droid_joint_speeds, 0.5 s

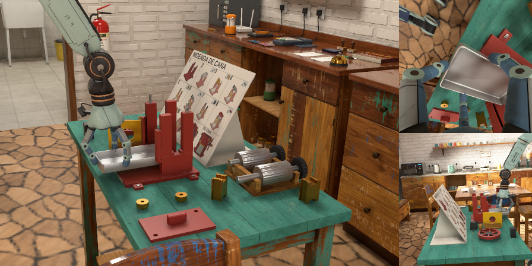R joints 5 9 131 1 25 -8, 343 -37 60, 8 -2 -100, 100 3 8, 91, tips 0 -43 146, 54 24 147, -53 24 147. Torso joints 206. Base. Camera 105 -1174 540, 38 86 -34, 92 -39 2

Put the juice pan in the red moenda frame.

[-0.04, 0.27, -0.40, -0.04, 0.21, 0.08, 0.46, 0.000, -0.003, 0.002, -0.002, -0.001, -0.002, 0.000, 0.000, 0.000, 0.000, 0.000, 0.000, 0.000]
